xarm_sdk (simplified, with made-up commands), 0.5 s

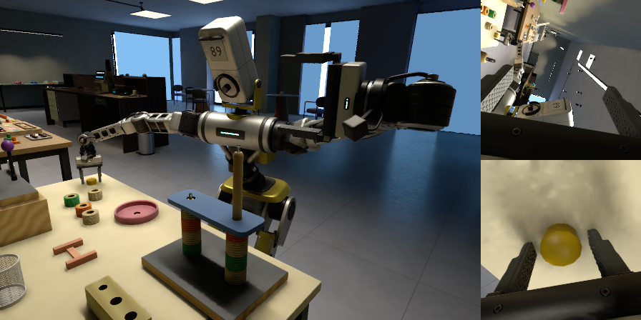R 157 -767 17, 0 -1 -100, 86 -52 0, 64. L 479 343 499, -1 -100 2, 14 2 99, 110. Base. Camera 972 534 533, -83 -47 -28, -50 87 2
right.set_servo_cartesian([157.0, -766.7, 17.2, 179.7, 0.2, 58.9])
right.set_gripper_position(493)
left.set_servo_cartesian([479.4, 343.0, 499.1, 88.9, 7.8, -0.7])
left.set_gripper_position(850)
base.move(0.0, 0.0, 0.0)

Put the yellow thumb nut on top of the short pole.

right.set_servo_cartesian([157.5, -766.3, 17.2, 179.7, 0.2, 58.9])
right.set_gripper_position(269)
left.set_servo_cartesian([479.5, 342.8, 499.2, 88.9, 7.8, -0.7])
